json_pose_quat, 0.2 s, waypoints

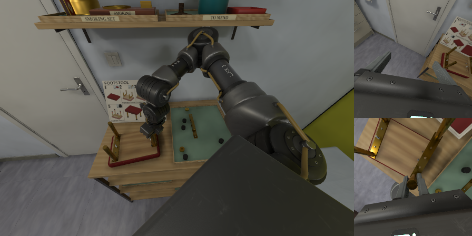R 459 -185 1011, 32 8 -94, 23 -97 0, 21. L 473 394 1265, 79 -17 -59, -27 -96 -9, 110. Base. Head -41 46. Camera 111 -52 1487, 52 -46 -72, -66 -76 0
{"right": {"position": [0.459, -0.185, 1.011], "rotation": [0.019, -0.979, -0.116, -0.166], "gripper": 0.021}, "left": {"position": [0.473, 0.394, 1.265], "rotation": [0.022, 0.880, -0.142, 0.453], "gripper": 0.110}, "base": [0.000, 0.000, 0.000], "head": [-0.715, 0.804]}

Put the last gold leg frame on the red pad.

{"right": {"position": [0.455, -0.164, 1.007], "rotation": [0.018, -0.977, -0.128, -0.170], "gripper": 0.000}, "left": {"position": [0.473, 0.393, 1.266], "rotation": [0.022, 0.880, -0.142, 0.454]}, "head": [-0.713, 0.804]}
